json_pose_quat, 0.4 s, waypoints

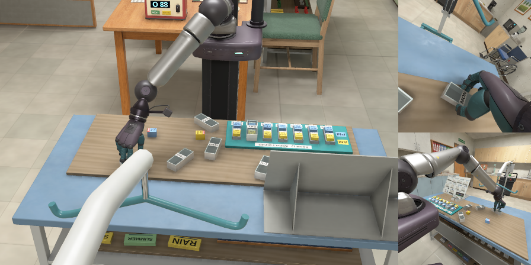R 691 -231 45, 0 0 -100, 93 -38 0, 38, tips 15 20 124, 24 73 125, 6 73 125, -10 41 66, -22 39 60. Base. Camera 1992 136 1037, -83 -9 -55, -11 99 0
{"arm": {"position": [0.691, -0.231, 0.045], "rotation": [0.001, -0.830, -0.557, 0.000], "gripper": 0.038, "thumb": [0.015, 0.020, 0.124], "index": [0.024, 0.073, 0.125], "middle": [0.006, 0.073, 0.125], "ring": [-0.010, 0.041, 0.066], "little": [-0.022, 0.039, 0.060]}, "base": [0.000, 0.000, 0.000]}

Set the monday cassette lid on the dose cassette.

{"arm": {"gripper": 0.021, "thumb": [0.016, 0.032, 0.121], "index": [0.023, 0.067, 0.124], "middle": [0.006, 0.065, 0.123], "ring": [-0.010, 0.041, 0.065], "little": [-0.021, 0.039, 0.059]}}
